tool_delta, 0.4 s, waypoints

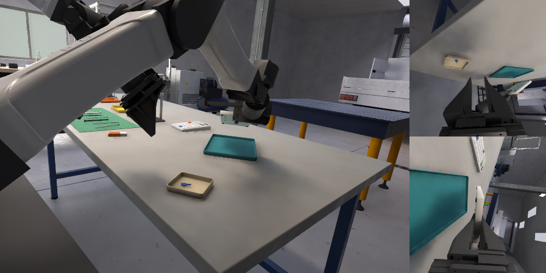R 107 122 755, 12 38 92, 7 -92 37, 12. L -112 136 531, 66 73 18, -26 -1 97, 28. Camera 241, 2 26 97, 100 -9 0

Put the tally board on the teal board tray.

R498497501502498501490 L501501498500501500500
